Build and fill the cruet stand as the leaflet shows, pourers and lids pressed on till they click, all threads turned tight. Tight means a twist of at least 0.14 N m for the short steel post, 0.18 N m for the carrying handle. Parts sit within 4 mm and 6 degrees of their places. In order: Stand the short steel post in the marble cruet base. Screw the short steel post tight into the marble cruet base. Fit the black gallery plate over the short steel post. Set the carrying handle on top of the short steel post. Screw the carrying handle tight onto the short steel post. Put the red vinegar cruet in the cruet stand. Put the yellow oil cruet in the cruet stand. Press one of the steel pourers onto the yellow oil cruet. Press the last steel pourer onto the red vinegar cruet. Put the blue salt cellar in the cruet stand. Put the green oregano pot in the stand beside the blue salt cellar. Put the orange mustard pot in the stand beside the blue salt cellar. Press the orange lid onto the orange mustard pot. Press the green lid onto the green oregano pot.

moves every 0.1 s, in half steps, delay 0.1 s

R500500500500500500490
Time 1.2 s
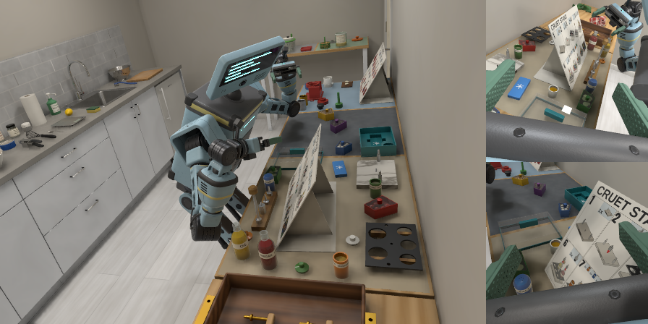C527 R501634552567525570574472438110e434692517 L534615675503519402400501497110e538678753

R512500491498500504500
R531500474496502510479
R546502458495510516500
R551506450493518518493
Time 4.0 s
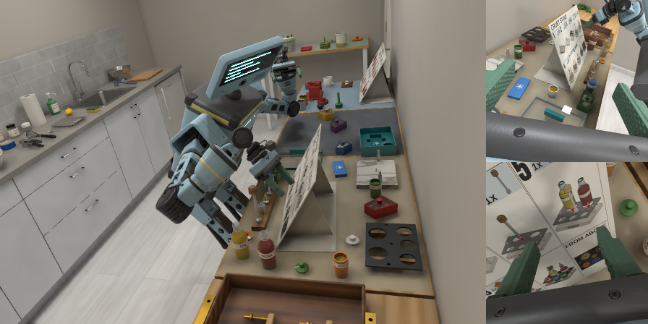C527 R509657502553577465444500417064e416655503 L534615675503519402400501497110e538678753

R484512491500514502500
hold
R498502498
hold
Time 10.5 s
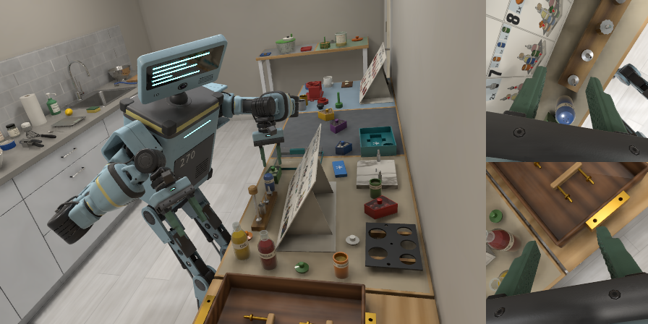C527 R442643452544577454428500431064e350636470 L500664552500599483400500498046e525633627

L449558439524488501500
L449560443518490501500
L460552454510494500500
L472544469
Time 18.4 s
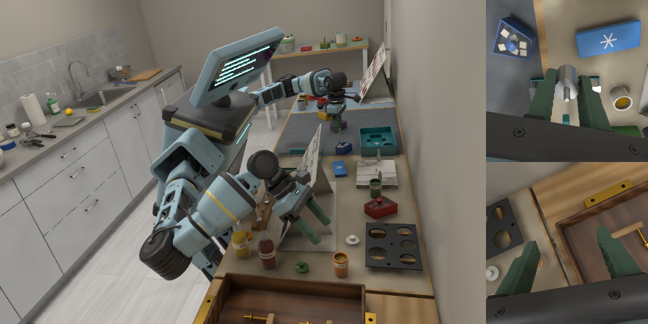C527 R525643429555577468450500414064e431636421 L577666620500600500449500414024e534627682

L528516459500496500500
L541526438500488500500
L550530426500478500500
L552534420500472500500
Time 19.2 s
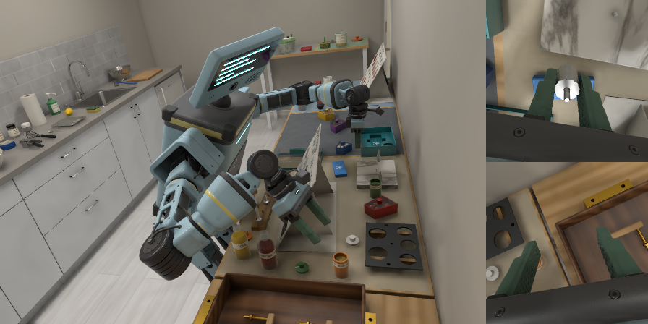C527 R525643429555577468450500414064e431636421 L595678593498600499476499403024e551633652

L545542434500474498500
L534540452500482500500
L522534469500488500500
L511520487
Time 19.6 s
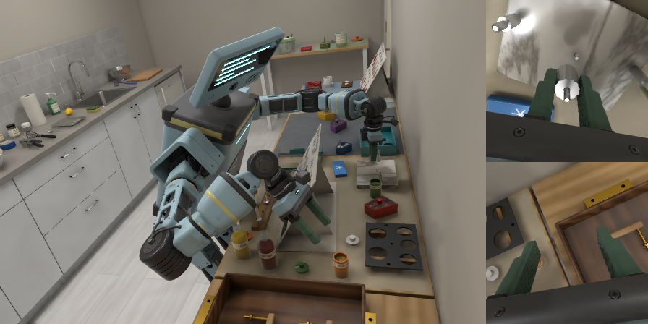C527 R525643429555577468450500414064e431636421 L604687581498600499492499400024e555636638

hold
hold
hold
L500500500
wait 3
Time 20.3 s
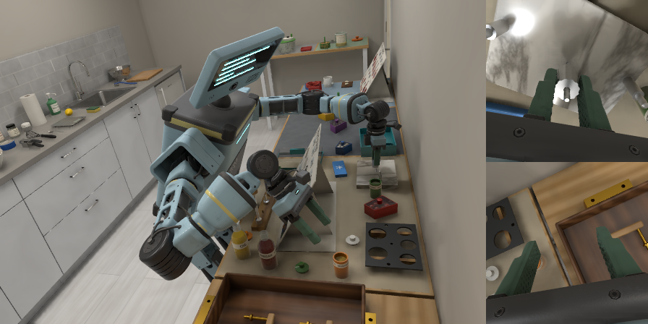C527 R525643429555577468450500414064e431636421 L605688580499600499493499400024e555637638

hold
L502500500
L502504500498498498500
L502508500
L502508500
L502508498
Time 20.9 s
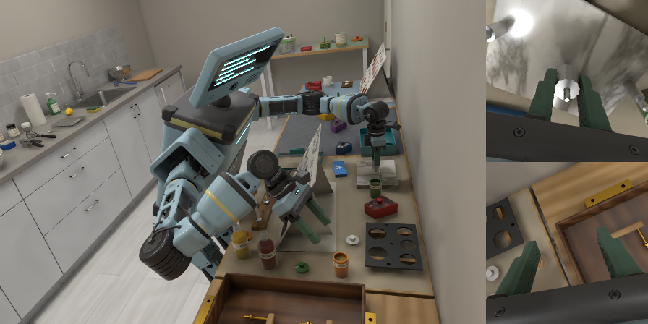C527 R525643429555577468450500414064e431636421 L605690580500600498494498400024e555637638

L500510498
L500510500
L500510500
L500510500
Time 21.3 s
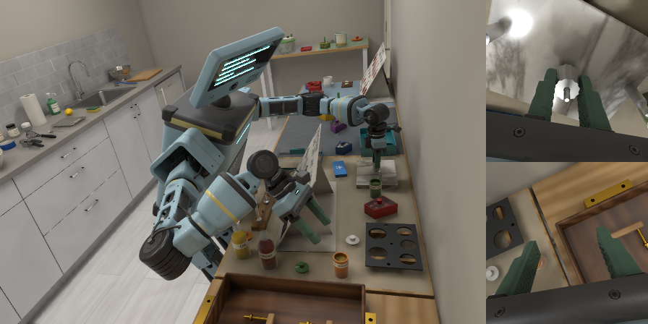C527 R525643429555577468450500414064e431636421 L605692580500600498494498400024e554638638

L500510500
L500510500
L500510500
L500516500
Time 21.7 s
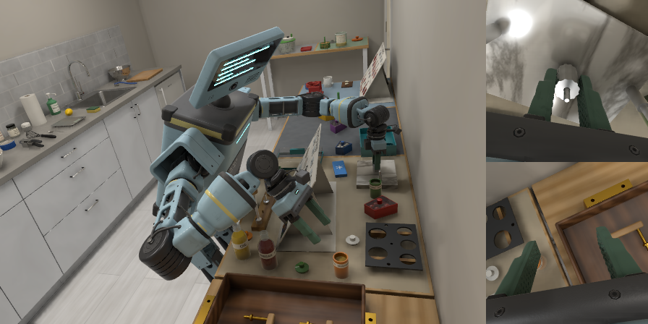C527 R525643429555577468450500414064e431636421 L605693580500600498494498400024e554639638

L500520500
L502500500
L500500500
hold
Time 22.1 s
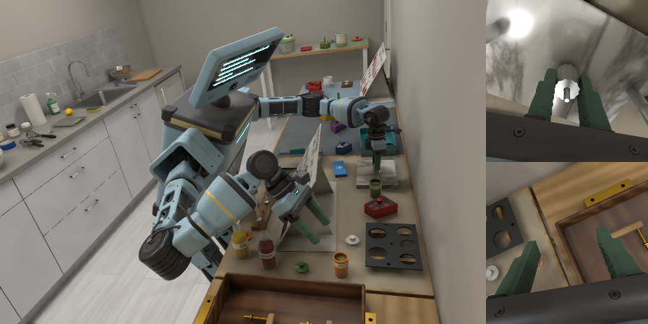C527 R525643429555577468450500414064e431636421 L605693580500600499494499400024e554639638

hold
hold
hold
L500500500498542498507
L500500500498584498500
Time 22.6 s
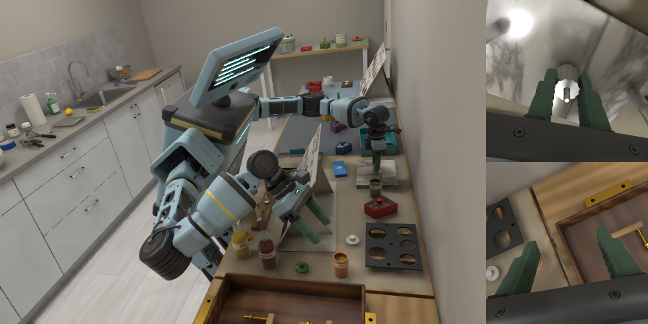C527 R525643429555577468450500414064e431636421 L605693580500600499491499400024e554639638

L500500500498602498500
L500500500498598500500
L500500500498574500500
L500500500498550500500
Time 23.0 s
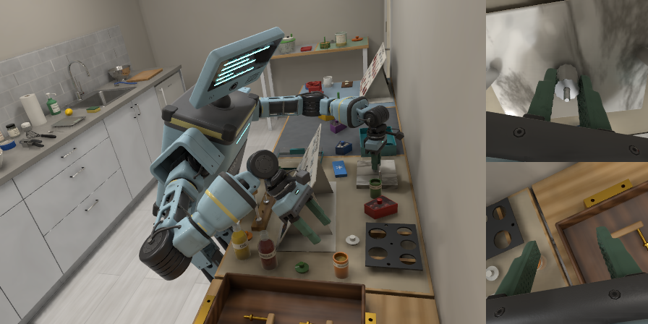C527 R525643429555577468450500414064e431636421 L605693579500600499429500430025e554638638

L500500502498536500500
L500500502498534500500
L500500502498534502500
L500500500498538502500
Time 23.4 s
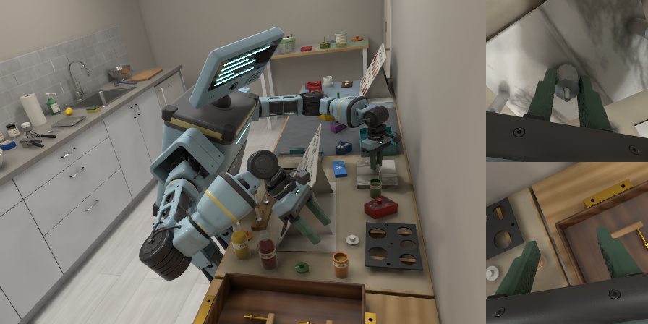C527 R525643429555577468450500414064e431636421 L605693579501600499412500453025e554638638

L500500500498560500500
L500500502498582500500
L500500502498572500500
L500500502500548500500
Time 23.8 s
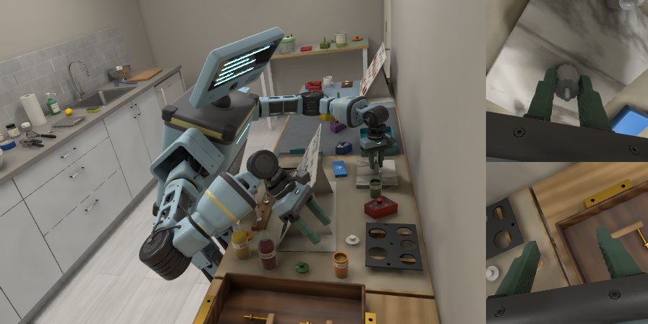C527 R525643429555577468450500414064e431636421 L605693579501600498400501498025e554637638

L500500502500536500500
L500500502500534500500
L500500502500534500500
L500500502500538500500
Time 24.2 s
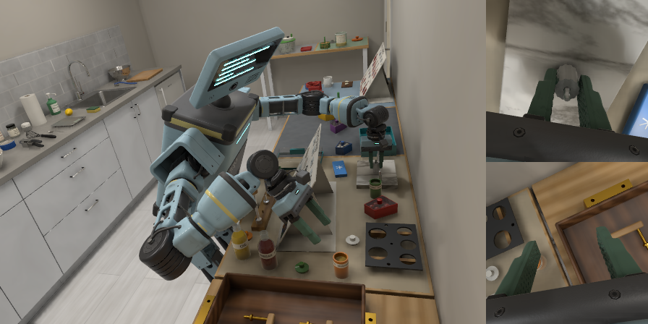C527 R525643429555577468450500414064e431636421 L605693579500600498403501526025e554637638

L500500502500562500500
L500502502500586500500
L500502502498598500500
L500502502498598500500
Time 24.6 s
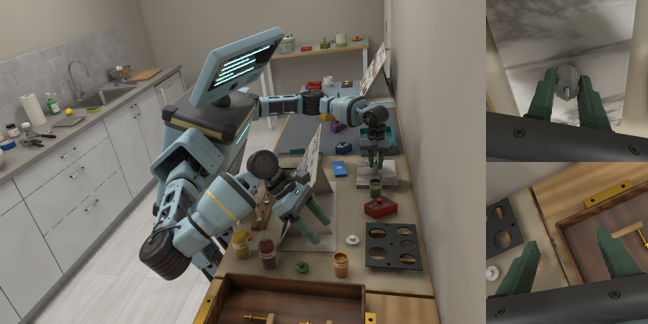C527 R525643429555577468450500414064e431636421 L605693579500600498428501570024e555637638

L500502502500576500500
L500500502500550498500
L502500502500536498500
L500500502500534500500
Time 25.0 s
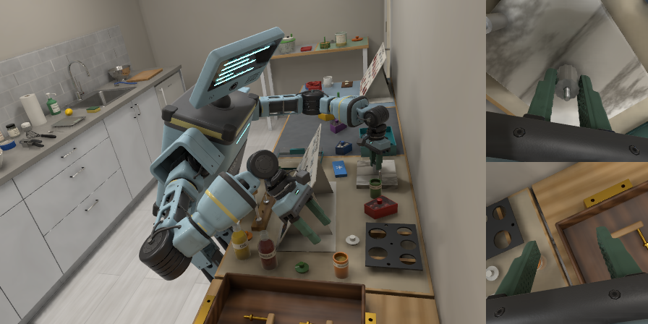C527 R525643429555577468450500414064e431636421 L605693580500600498471501596024e555636638

L500500500500534500500
L500500500500538500500
L500502502498560500500
L500502502498586498500
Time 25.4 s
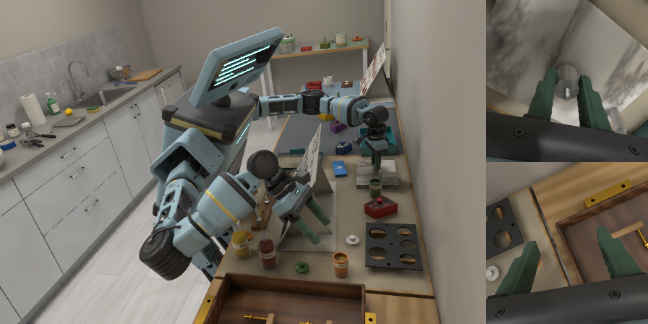C527 R525643429555577468450500414064e431636421 L605693580500600499499501600024e555636638

L502502502498600498500
L502502502498596500500
L500502500498560500500
L500500500498522500500
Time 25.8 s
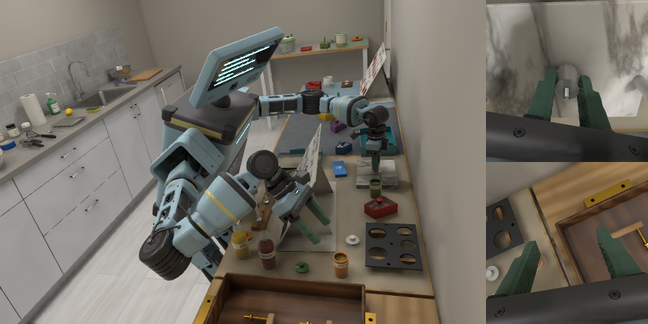C527 R525643429555577468450500414064e431636421 L605693580500600499562501579024e555636638

hold
hold
L500502500500454502511
L500502500500408502500
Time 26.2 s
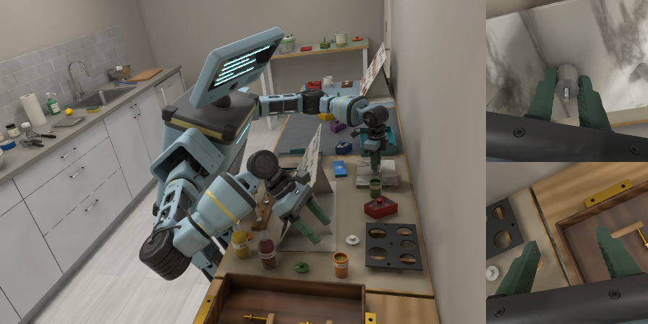C527 R525643429555577468450500414064e431636421 L605693580500600499562501578024e555636638

L500502500500390500500
L500500500502388500500e500496502
L500500500502388502500
L500498500500388502500
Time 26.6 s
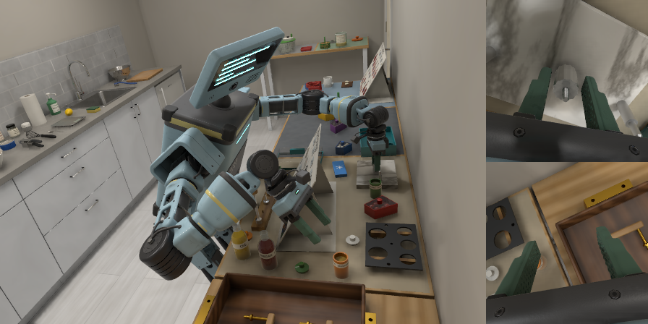C527 R525643429555577468450500414064e431636421 L605694580500600499486501599035e555636638

L500500500500388500500
L500500500502388500500
L500500500502388502500
L500500498502388502500
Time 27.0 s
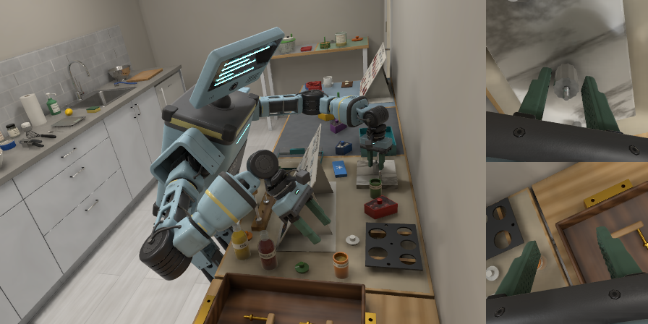C527 R525643429555577468450500414064e431636421 L605693580500600499418501557035e555637638

L500500498502388500500
L500500500502388500500
L500500502502388500500
L500500500502388500500
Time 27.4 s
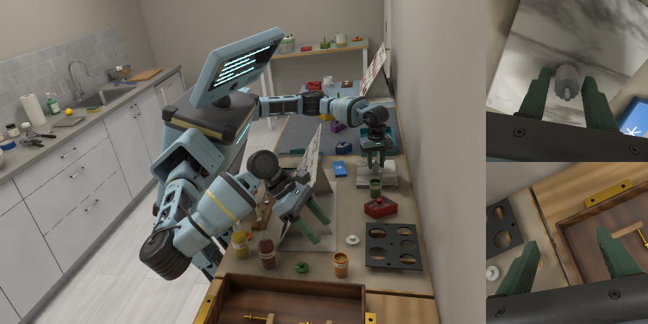C527 R525643429555577468450500414064e431636421 L605693580500600499402500478035e554638638

L500500500502388500500
L500500500500388502500
L500500500500388502500
L502500500502388500500
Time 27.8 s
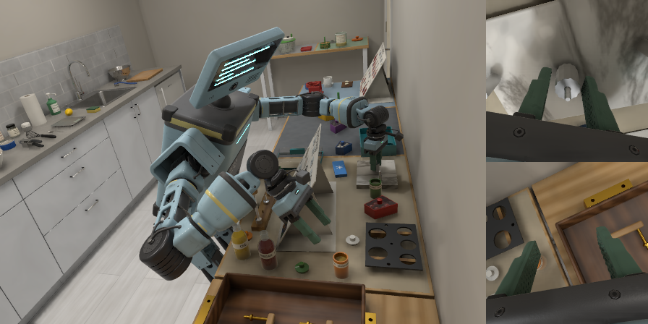C527 R525643429555577468450500414064e431636421 L605693580500600498450498413035e554639638

L500502498502388500500
L500502500502388502500
L500500500502388502500
L500498500502388500500e500498498
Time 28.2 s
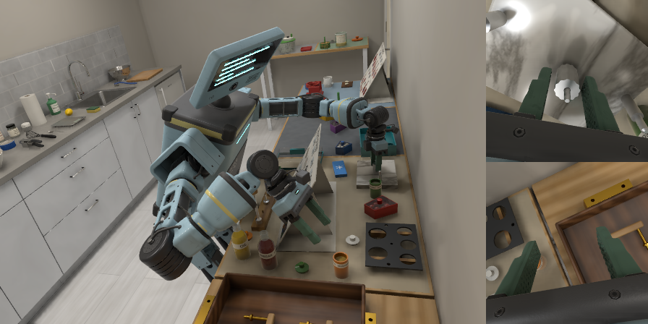C527 R525643429555577468450500414064e431636421 L605694580500600498530498405035e554641638

L500500500502388500500
L500500500502388502500
L498502500502388502500
L500500500502388500500
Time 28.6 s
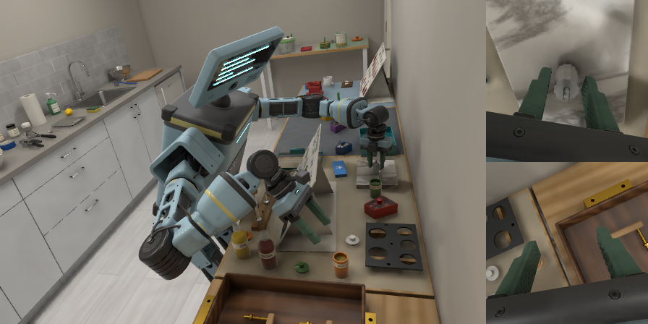C527 R525643429555577468450500414064e431636421 L605694580500600499591500458035e554641638

L500500500502390500500
L500500500500396502500
L500500500500434502500
L500500502500476500500
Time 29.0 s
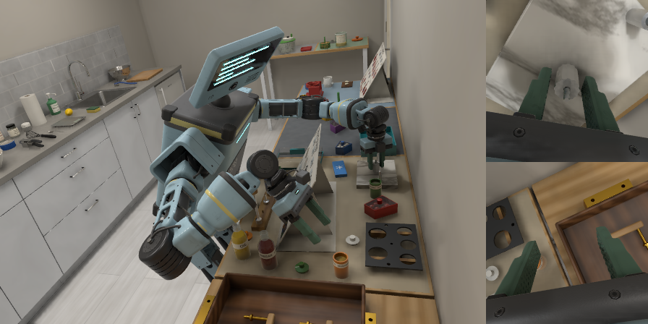C527 R525643429555577468450500414064e431636421 L605693580500600498595501532035e553643637

L500500500500496500500
hold
hold
L500500500500546500486
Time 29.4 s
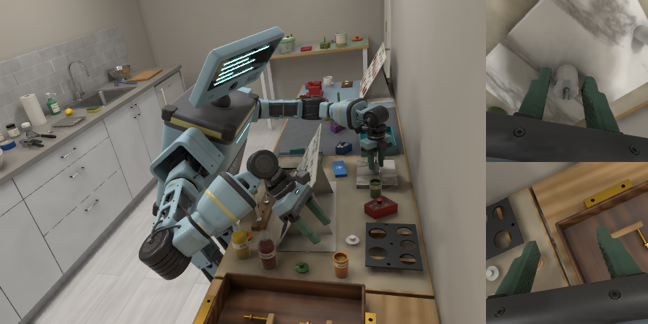C527 R525643429555577468450500414064e431636421 L605694580500600498593501537035e553643637

L500500500500592498500
L500500500498610498500
L500500500498612500500
L500500500498612500500
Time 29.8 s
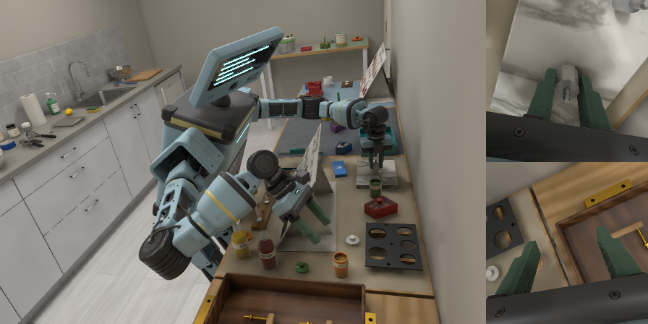C527 R525643429555577468450500414064e431636421 L605694580500600498597499474025e554642638

L500500500498612500500
L500500500498612500500
L500500500498608498500
L500500500498582498500
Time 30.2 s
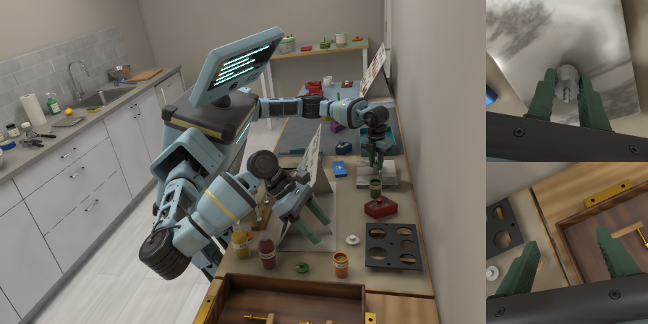C527 R525643429555577468450500414064e431636421 L605694580500600499547499412025e554640638

L500500500498554500500
L500500500498540500500
L500500500498536500500
L500500500498536500500
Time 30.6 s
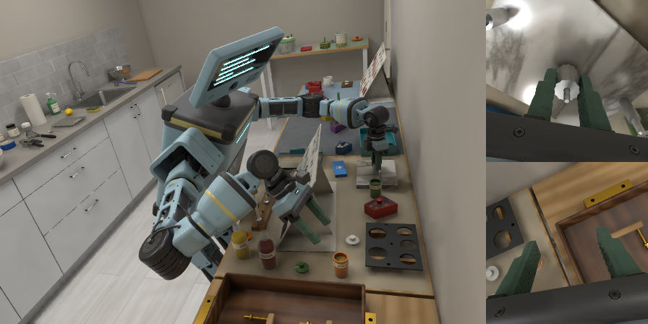C527 R525643429555577468450500414064e431636421 L605694580500600499507499400025e554640638

L500500500498542500500
L500500500498568500500
L500500500498594500500
L500500500496608498500
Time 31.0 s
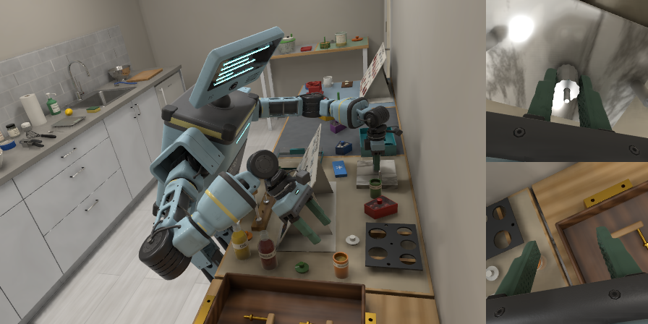C527 R525643429555577468450500414064e431636421 L605694580500600499466499406025e554639637

L500500500496606500500
L500500502498582500500
L500500502498554500500
L500500502498540500500
